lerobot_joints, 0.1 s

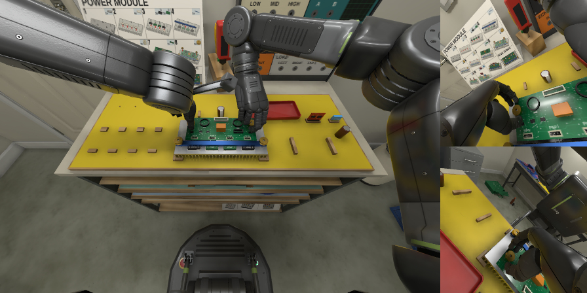R joints 117 14 -104 71 131 -114 -138, 483 -92 77, 1 0 -100, -96 -28 -1, 29, tips 15 25 124, 24 69 126, 6 69 125, -10 41 66, -21 39 59. L joints 146 22 -126 122 80 -68 113, 484 91 77, 1 0 -100, -96 -28 -1, 28, tips 14 -26 124, 24 -69 125, 6 -68 125, -10 -40 66, -22 -39 60. Torso joints 149. Base. Head 0 45. Camera 182 2 410, 54 0 -84, 0 -100 0
{"right_j1.pos": 117.3, "right_j2.pos": 14.4, "right_j3.pos": -103.7, "right_j4.pos": 71.5, "right_j5.pos": 130.5, "right_j6.pos": -113.6, "right_j7.pos": -137.7, "right_grip.pos": 30, "right_thumb_x.pos": 14.9, "right_thumb_y.pos": 25.0, "right_thumb_z.pos": 124.1, "right_index_x.pos": 23.7, "right_index_y.pos": 68.6, "right_index_z.pos": 125.7, "right_middle_x.pos": 6.3, "right_middle_y.pos": 68.6, "right_middle_z.pos": 124.9, "right_ring_x.pos": -9.8, "right_ring_y.pos": 40.6, "right_ring_z.pos": 65.7, "right_little_x.pos": -21.4, "right_little_y.pos": 39.3, "right_little_z.pos": 59.2, "left_j1.pos": 146.3, "left_j2.pos": 21.8, "left_j3.pos": -125.9, "left_j4.pos": 121.8, "left_j5.pos": 79.5, "left_j6.pos": -67.9, "left_j7.pos": 113.5, "left_grip.pos": 29, "left_thumb_x.pos": 14.4, "left_thumb_y.pos": -25.7, "left_thumb_z.pos": 124.3, "left_index_x.pos": 24.0, "left_index_y.pos": -68.5, "left_index_z.pos": 125.2, "left_middle_x.pos": 6.1, "left_middle_y.pos": -68.3, "left_middle_z.pos": 125.4, "left_ring_x.pos": -10.2, "left_ring_y.pos": -40.4, "left_ring_z.pos": 65.8, "left_little_x.pos": -21.6, "left_little_y.pos": -39.3, "left_little_z.pos": 59.7, "t1.pos": 149.1, "forward.pos": 0.0, "left.pos": 0.0, "turn_left.pos": 0.0, "pan.pos": 0.0, "tilt.pos": 45.0}

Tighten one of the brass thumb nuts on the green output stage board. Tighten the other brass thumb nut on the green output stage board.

{"right_j1.pos": 120.1, "right_j2.pos": 11.3, "right_j3.pos": -108.0, "right_j4.pos": 72.8, "right_j5.pos": 127.6, "right_j6.pos": -115.0, "right_j7.pos": -151.4, "right_grip.pos": 29, "right_thumb_x.pos": 14.6, "right_thumb_y.pos": 25.6, "right_thumb_z.pos": 124.1, "right_index_x.pos": 23.7, "right_index_y.pos": 68.6, "right_index_z.pos": 125.2, "right_middle_x.pos": 6.3, "right_middle_y.pos": 68.6, "right_middle_z.pos": 124.9, "right_ring_x.pos": -9.8, "right_ring_y.pos": 40.4, "right_ring_z.pos": 65.4, "right_little_x.pos": -21.2, "right_little_y.pos": 39.3, "right_little_z.pos": 59.3, "left_j1.pos": 144.6, "left_j2.pos": 16.8, "left_j3.pos": -124.4, "left_j4.pos": 117.5, "left_j5.pos": 86.1, "left_j6.pos": -76.0, "left_j7.pos": 124.9, "left_grip.pos": 29, "left_thumb_x.pos": 14.7, "left_thumb_y.pos": -26.1, "left_thumb_z.pos": 124.3, "left_index_x.pos": 24.0, "left_index_y.pos": -68.1, "left_index_z.pos": 125.2, "left_middle_x.pos": 6.1, "left_middle_y.pos": -68.1, "left_middle_z.pos": 125.5, "left_ring_x.pos": -10.2, "left_ring_y.pos": -40.4, "left_ring_z.pos": 65.2, "left_little_x.pos": -21.5, "left_little_y.pos": -39.0, "left_little_z.pos": 59.7, "t1.pos": 150.4, "forward.pos": 0.0, "left.pos": 0.0, "turn_left.pos": 0.0, "pan.pos": 0.0, "tilt.pos": 45.0}
